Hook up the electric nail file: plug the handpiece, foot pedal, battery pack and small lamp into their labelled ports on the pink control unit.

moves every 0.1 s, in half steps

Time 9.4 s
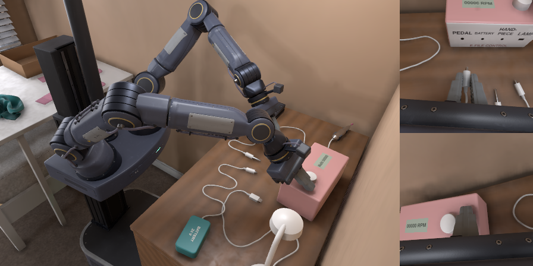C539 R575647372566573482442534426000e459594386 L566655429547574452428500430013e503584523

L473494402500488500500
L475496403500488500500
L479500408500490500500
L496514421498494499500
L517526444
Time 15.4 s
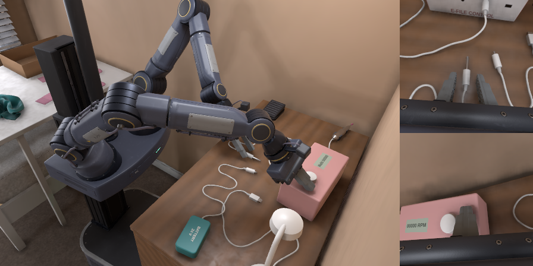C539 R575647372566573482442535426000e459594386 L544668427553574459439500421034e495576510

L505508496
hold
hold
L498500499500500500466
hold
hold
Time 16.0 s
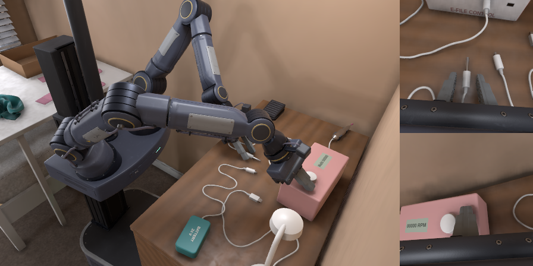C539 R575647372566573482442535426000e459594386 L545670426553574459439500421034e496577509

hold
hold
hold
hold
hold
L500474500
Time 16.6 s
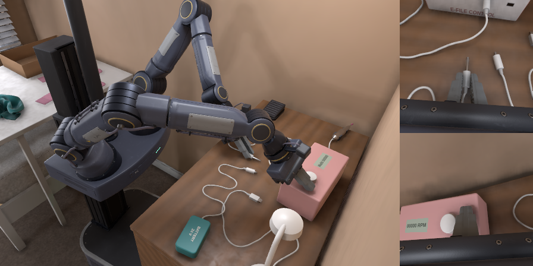C539 R575647372566573482442535426000e459594386 L545669426553574459439500421013e496577509

L500448500
L500434500
L504436501
L526458500500502500500
L553484503
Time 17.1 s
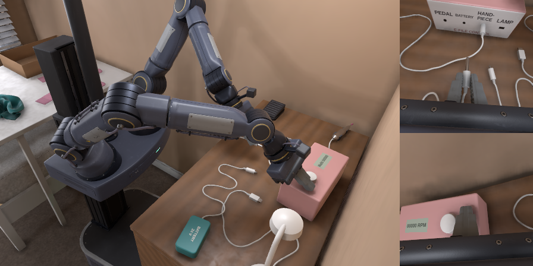C539 R575647372566572482442535426000e459594386 L548655427553574459438500421013e491574514

L575502506500504500500
L587502506498504499500
L592502505498504499500
L587506502499506497500
L575516491
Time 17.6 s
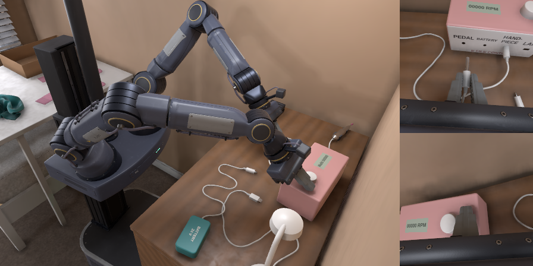C539 R575647372566573482442535426000e459594386 L571657427551574456435500424013e503582515

L555524481
L534522477
L520516484
L510510492500500500500
L502504497
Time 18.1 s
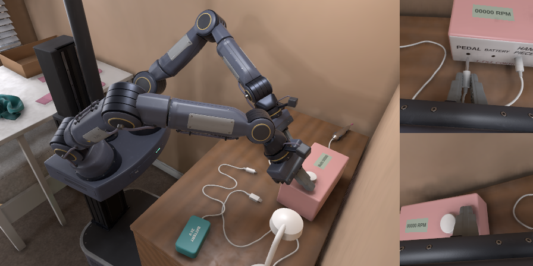C539 R575647372566573482442535426000e459594386 L579662423551574456435500424013e510588510

hold
hold
L502498497
L506498494
L507498493
L507500493
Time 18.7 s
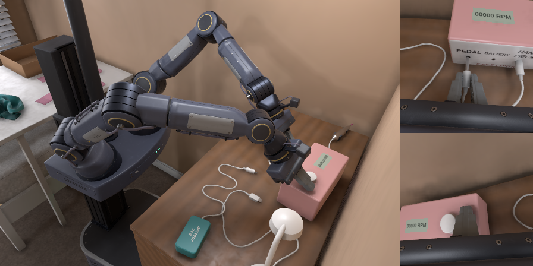C539 R575647372566573482442535426000e459594386 L580661422551574456435500424013e511589510

L509500489
L511500486
L516498486
L516498486
L518498483
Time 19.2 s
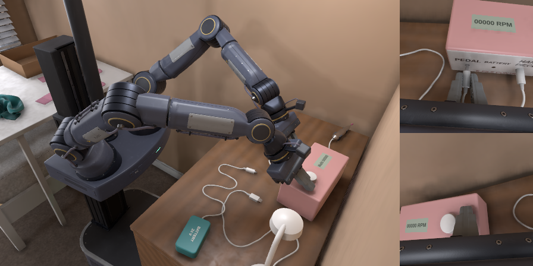C539 R575647372566573482442535426000e459594386 L583661419551574456435500424013e514592507

L518498483
L521500483
L522500481
L515500484
hold
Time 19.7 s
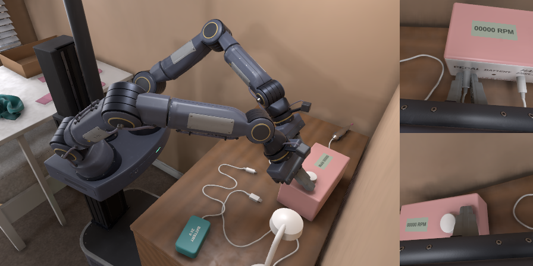C539 R575647372567572482442535426000e459594386 L586661417551575457435500424013e516595505

hold
R497522501 L503498495
R497508501 L501498498498502496500
R497482501 L500498500
R498454503501498503500 L500498500498502499500
R500444522503490499500
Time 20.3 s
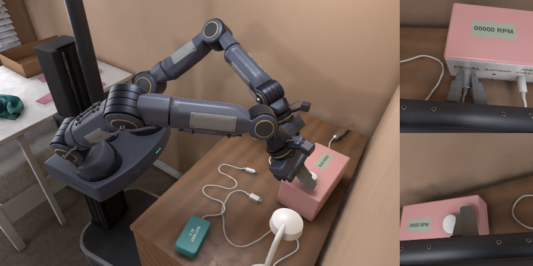C539 R575643372564575483441533426000e459594386 L586661417551574455434500425013e515595506

R501458543507484500500
R504480564509482501500
R506494578508480498500
R505510573508480498500e508514491
R502522556508480498500
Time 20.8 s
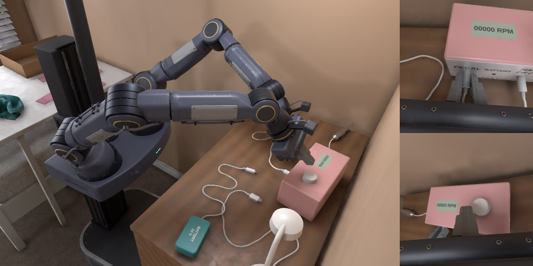C539 R577638388566575498454539420000e459594386 L586661417550574455434500425013e515595506

R500534533507480500500
R499536516507482500500
R497534505e506528473
R497532501503496499500
R497528501
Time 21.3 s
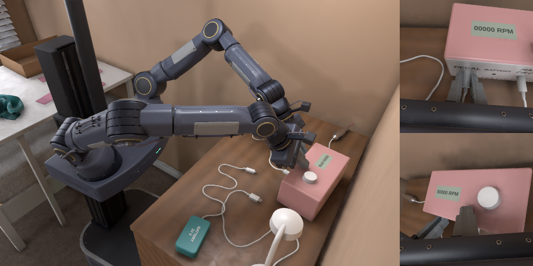C539 R577647393566574510464543417000e460600380 L586661417550574455434500425013e515595506

R497532501
R498534499
hold
hold
L502498497
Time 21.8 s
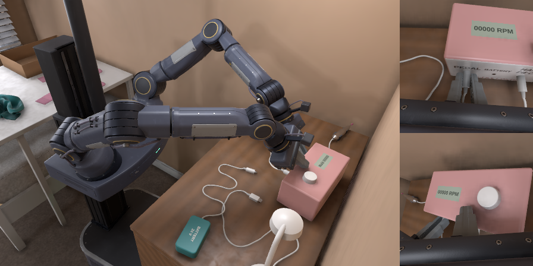C539 R577647393568572510466544417000e460600379 L586661417551574455434500425013e516595506

L503498495
L507498493
L511498490
hold
R499536502 L511498490
hold
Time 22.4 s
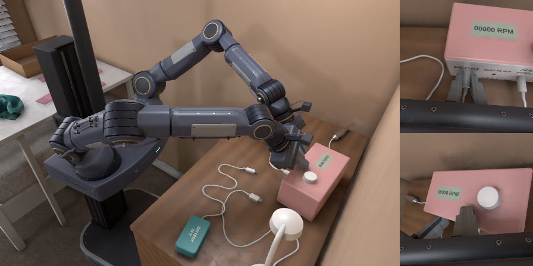C539 R577647393569572510466544417000e460600379 L586661417550575456434500425013e516596505

hold
L505498496
L497498501
L496498502
hold
L497498501
hold
L497498501500500500521
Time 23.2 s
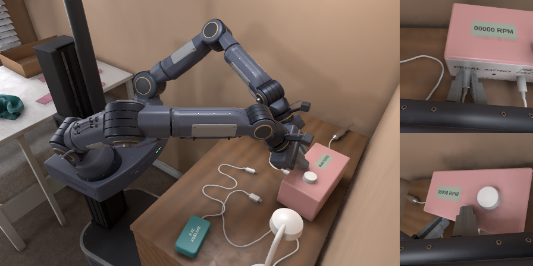C539 R577647393568572510466544417000e460600379 L586661417551574455434500425013e516595506

hold
hold
hold
hold
hold
L499498502
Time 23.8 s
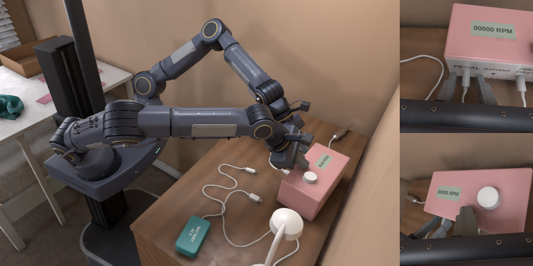C539 R577647393568572510466544417000e460600379 L586661417551574455434500425034e515595506

L489484510
L476466515
L451462516500496500500
L431468510500492500500
L416484498500488500500
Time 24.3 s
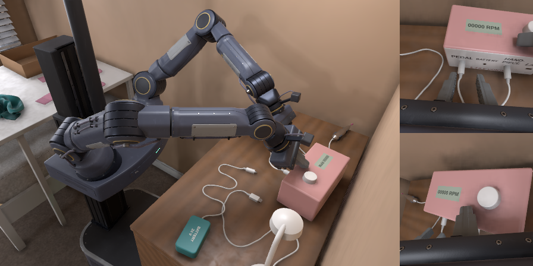C539 R577647393568572510466544417000e460600379 L576654420552573456436500423034e508587510

L412504486502484501500
L406512479502482501500
L408514481502482501500
L408512481500482500500
L410514480500482500500
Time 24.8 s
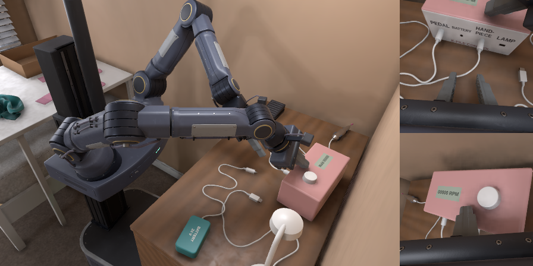C539 R577647393568572510466544417000e460600379 L552656416558574465449500414034e496577502

L423512483502482501500
L433510485501486503500
L453508491499490502500
L467506495500494500500
L483502496
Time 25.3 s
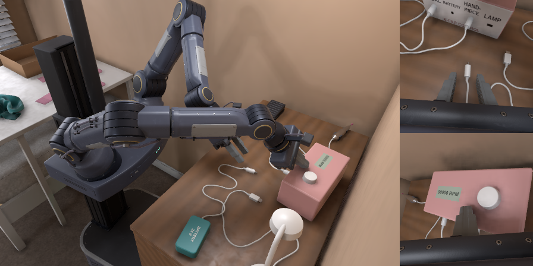C539 R577647393568572510466544417000e460600379 L536659413562574472459500409034e491575495

hold
L502500501
hold
hold
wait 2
L500502500
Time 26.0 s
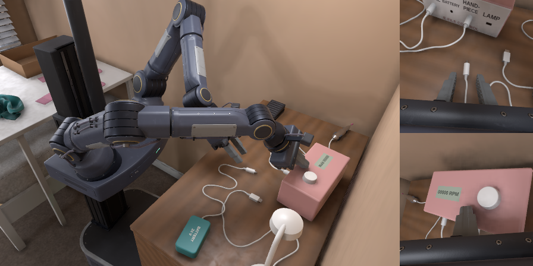C539 R577647393568572510466544417000e460600379 L536659412561574472459500409034e491575495

hold
hold
hold
L513516494
L526532489
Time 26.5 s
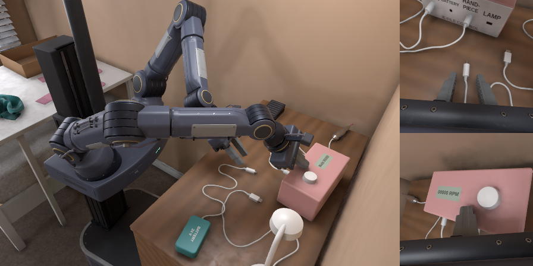C539 R577647393568572510466544417000e460600379 L537661412561574473459500409034e492576494

L532542487499502502500
L529540488
L523532491
L513520494
hold
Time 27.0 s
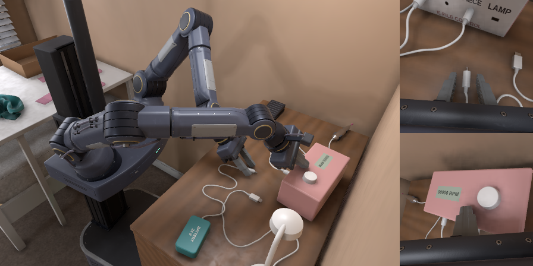C539 R577647393568572511466544417000e460600379 L543670409561574472458499409034e497581488

L501502498
L500500500
L500500500500500500466
hold
hold
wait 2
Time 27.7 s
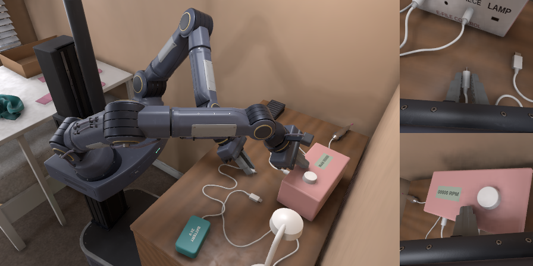C539 R577647393568572511466544417000e460600379 L543670409561574472458499409014e497581488

hold
hold
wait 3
L503478502500502500500
L509454501500504500500
L524438506500508500500
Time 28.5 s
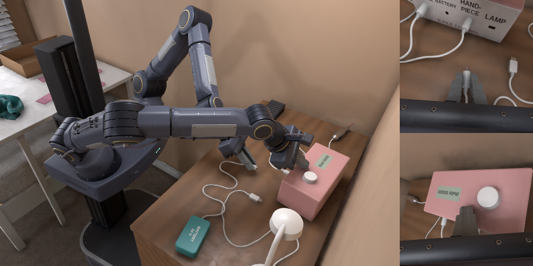C539 R577647393568572511466545417000e460600379 L545663409560574470456500410013e497580491

L543438511500514500500
L563458517500520500500
L578482522500524500500
L587496523500526500500
L587502521500526500500
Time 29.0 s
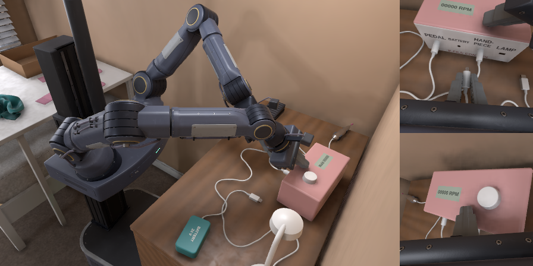C539 R577647393568572511466544417000e460600379 L564656413553575460440500420013e502582502

L572514504498518499500
L554526487499508497500
L536526481
L523518484
L508510491500500500500
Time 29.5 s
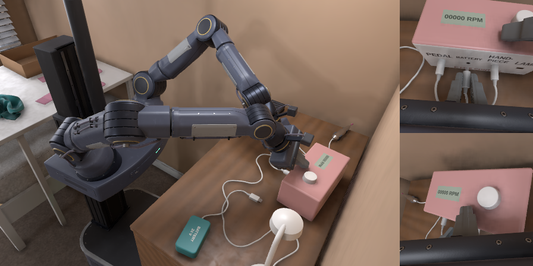C539 R577647393568572511466544417000e460600379 L575661411551574456435500424013e511590501

hold
L500500500
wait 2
L501498498
L506498494
L507498493500502500500
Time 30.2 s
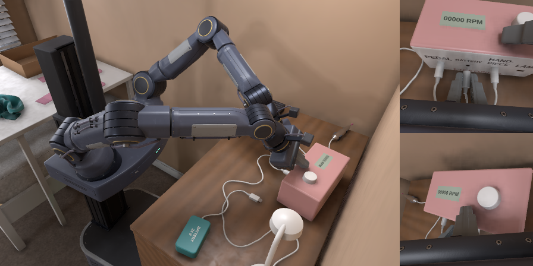C539 R577647393568572510466544417000e460600379 L576662410551574456435500424013e512591500

L507500493
L510500492
L514500490
L516500486
L519500486
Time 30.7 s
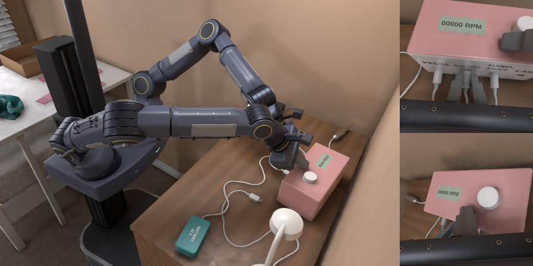C539 R577647393569572510466544417000e460600379 L578661408550575457434500425013e514593499

hold
hold
L505500496
L499500502
hold
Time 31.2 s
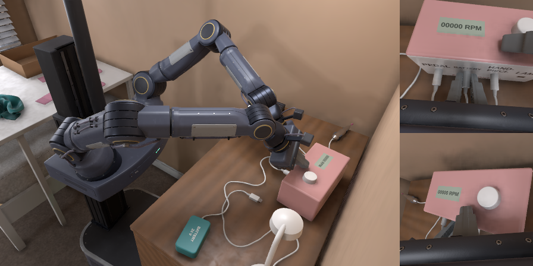C539 R577647393568572510466544417000e460600379 L578662408550574456434500425013e514594499

L499500502
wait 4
L498500503
hold
hold
R498532499 L498500503502500501521
R498530499
R498524499
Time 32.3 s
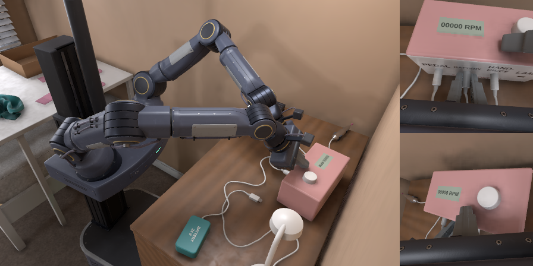C539 R577647393568573511466544417000e460600379 L578662408550574456434500425013e514593499

R498516499
R497508501
R496496502 L496494502
R487478506 L487482508
R470462509496502502512 L478466519
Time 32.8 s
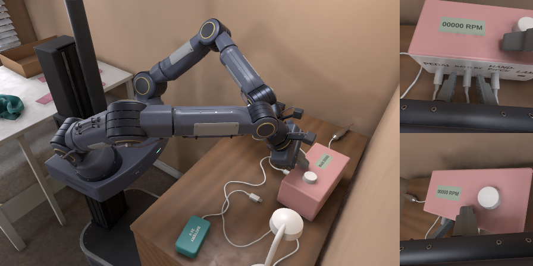C539 R577645393566574511464543417000e459599380 L577661409550575456434500425034e512592500

R437466502486506503500 L475446531500504500500
R407486489478512505523 L482436538500512500466
R393504481472516506500 L499442538501518503500
R396520480471516508528 L513454532501520503500
R406542479470516509500 L515468524502516501500
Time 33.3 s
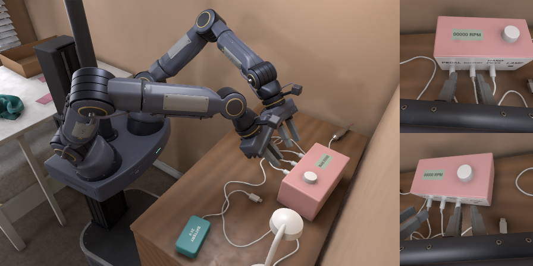C539 R554643391563577489454525415022e442581384 L576646417544575451426500432025e510589513

R415556480470516509511 L509478515500512500500
R432556484473514509500 L503488507
R443554489477514506500 L501496503500502500500
R458540492481510504500
R473526494488506504500
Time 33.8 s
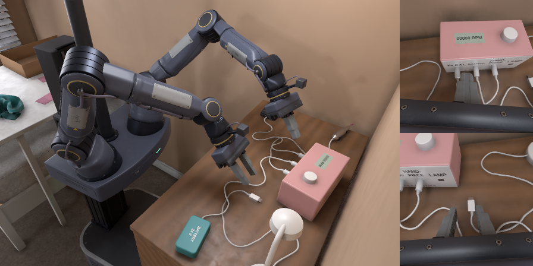C539 R538656387555575464443503418033e438575392 L577644419541575449423500437000e511590515

R485512497493504503500
R493504500
hold
R498500499
hold
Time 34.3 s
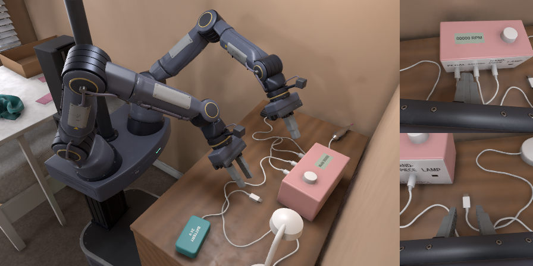C539 R536658387554575461442500419033e438575393 L577644419541575449423500437000e511590515

hold
hold
L497498498
hold
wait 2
R509516494 L502496489497498505500
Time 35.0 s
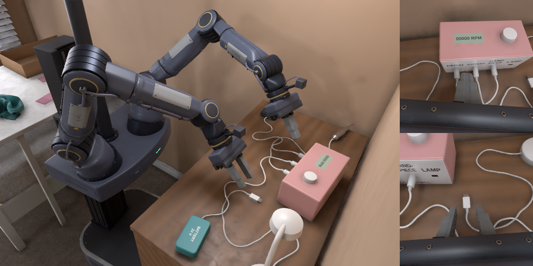C539 R536658387554575461442500419033e438575393 L577644419542575449423500437000e511590515

R520532484 L508494477491498511500
R526544479 L515494462486498515500
R525542480 L517494456484496518500
R518532488 L515490450482496520500
R510518492501500498467 L517492452482496520500
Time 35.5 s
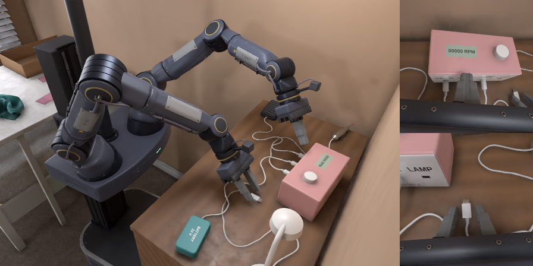C539 R542668383553575461442499419033e447580392 L581642409532574441426481435000e518598509

L518504457486496515500
R498500499 L516514468490498508500
L510520480
L507520490
L502522497500500500500
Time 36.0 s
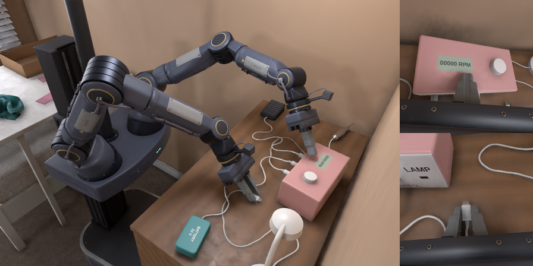C539 R543669382554575462442500419016e447581392 L585646402527572436429471436000e522605502

L500522500
L497524501
L497532501
L497534501
hold
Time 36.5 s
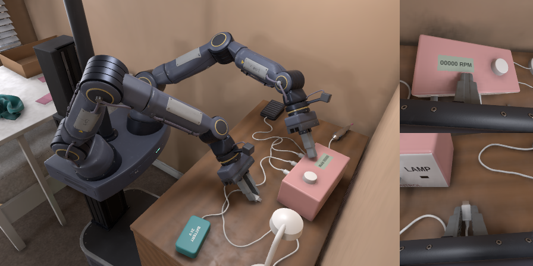C539 R542669382554575461442500419016e448581392 L585647401529570435428470437000e523606503

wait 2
L497536501
hold
R500488500
R502468501
R508448510500502500500
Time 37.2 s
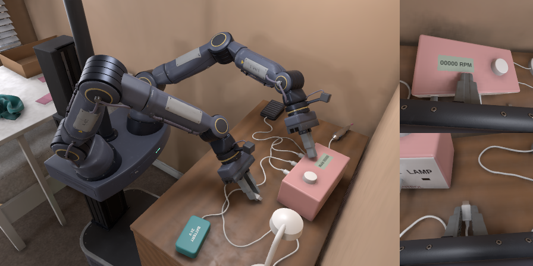C539 R543666382554575461442500419016e446580392 L585647401529570434428470437000e523606503

R518434524500506500500
R532444542500510500500
R543470559500514500500
R548498550499514502500
R548516522498508499500
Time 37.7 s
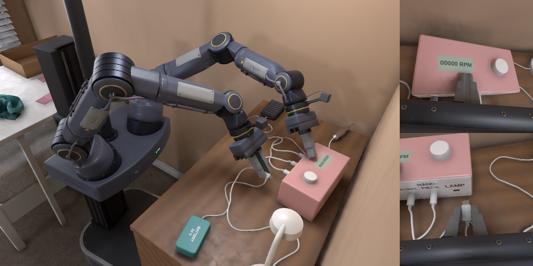C539 R552656393550575457434500425016e453582399 L585647401529570434428470437000e523606503

R541524496
R529522485
R515514488500500500500
hold
R499500497
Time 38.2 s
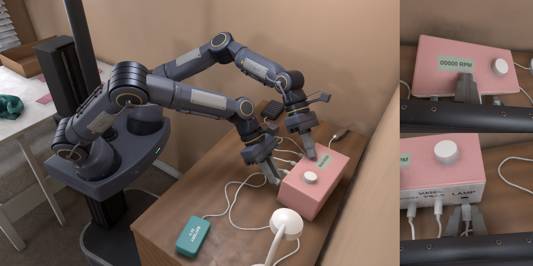C539 R558661391549575456433500426016e459588400 L585647401529570434429470437000e523606503

R498498499
hold
hold
R503498499
R506496499
R506498494
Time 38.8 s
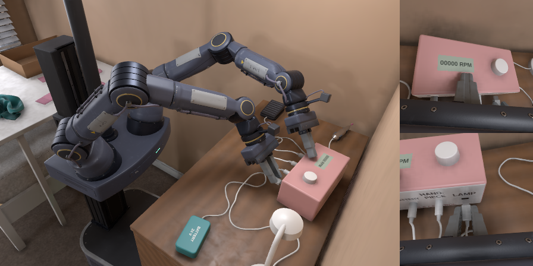C539 R559660391549575456433500426016e460588400 L585647401529570434428470437000e523606503

R507498493
R510500492
R512498489
R514498485
R516498482
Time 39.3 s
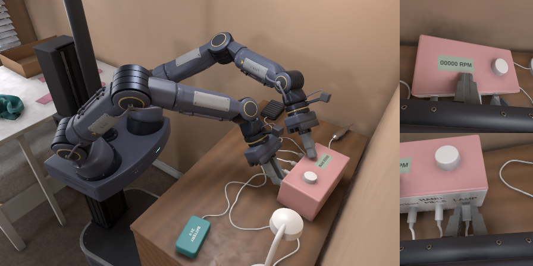C539 R561660390548576456433500426016e461590399 L585647401529570434428470437000e523606503

R515498484
hold
hold
R503498495
R497500501
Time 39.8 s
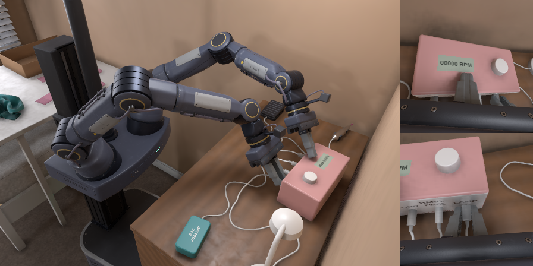C539 R561660389549575456433500426016e461590398 L585647401529570434428470437000e523606503

hold
hold
R497498501500500500518 L497532501
L497530501
L497524501
L497516501
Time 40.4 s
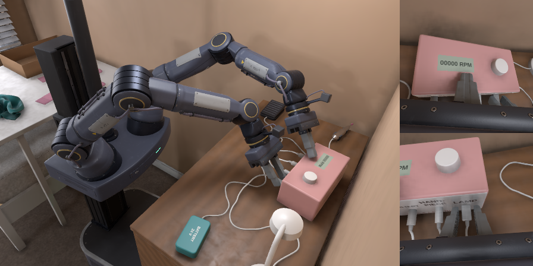C539 R561660389549575456433500426033e461589399 L585647401529570435429470437000e523606503

L497508501
R496496502 L497496501
R486482510 L491480506
R474466521500500500508e479474510 L483462515500500500522
R458448532e465462513 L468452534502498497500
